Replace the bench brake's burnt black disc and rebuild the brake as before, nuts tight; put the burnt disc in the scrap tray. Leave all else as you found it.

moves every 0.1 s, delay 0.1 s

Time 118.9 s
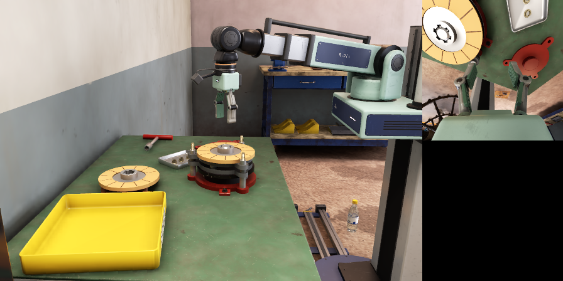C516 R510561518500600501456500590062e533508530

R498506433
R498513440
R498520459
R499522479
R500516494
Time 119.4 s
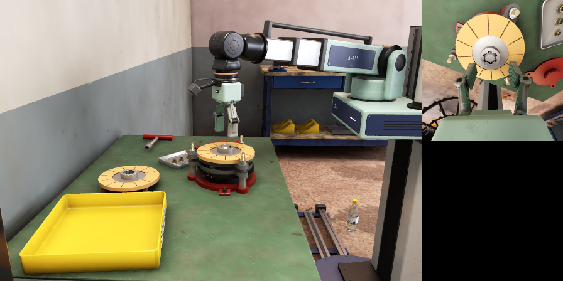C516 R510566493500600501456500590062e531510507

hold
R500503500
hold
R500500500
R500500500
R500505500
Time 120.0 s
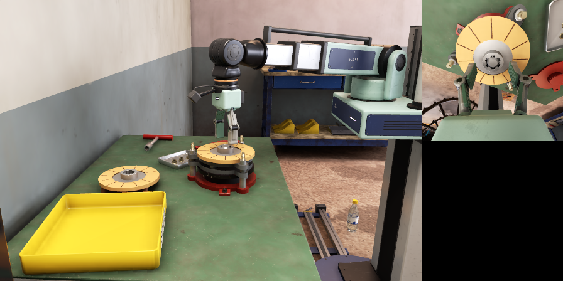C516 R510569493501600500456500590062e531514506

R500510500
R500514500
R500513500
R500511500
R500509500
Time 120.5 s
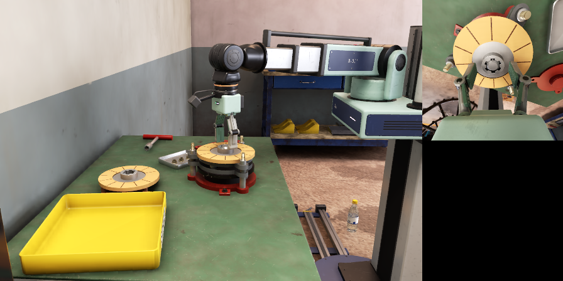C516 R510573493501600500456500590062e531517506

hold
hold
hold
R500500500500500500460
R500500500500500500460
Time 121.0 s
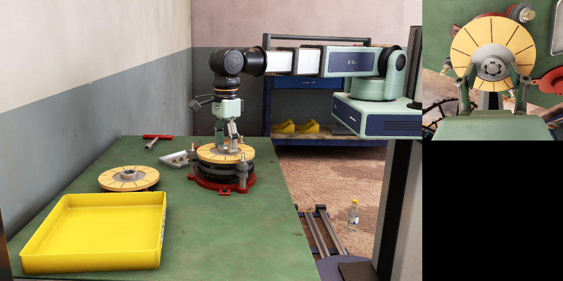C516 R510575493501600500456500590062e531519506

R500500500500500500460
R500500500500500500460
R500501500500500500490
R500500500500500500490
R500500500500500500490
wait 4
R500496500
R500491500
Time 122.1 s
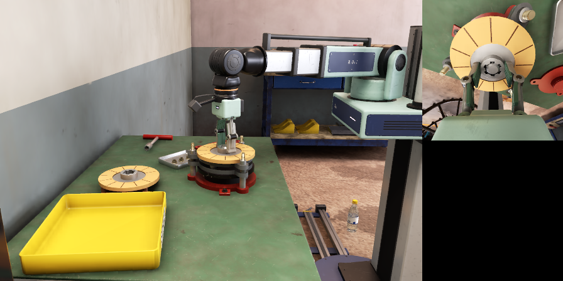C516 R510575493500600500456500590046e531519506

R500482500
R500474500
R500468500
R500468498
R501469489
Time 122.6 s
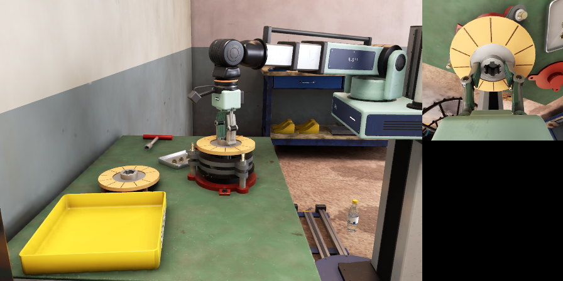C516 R510568493500600500456500590046e531513506

R501474475
R502482457
R502491442
R503496434
R503498431
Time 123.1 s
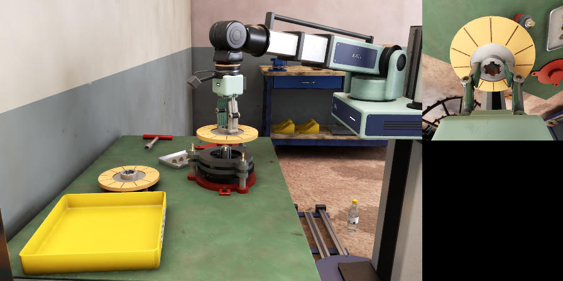C516 R510558481500600500456500590046e530505495

R503499432
R502500432
R502503432
R502508433
R503520438
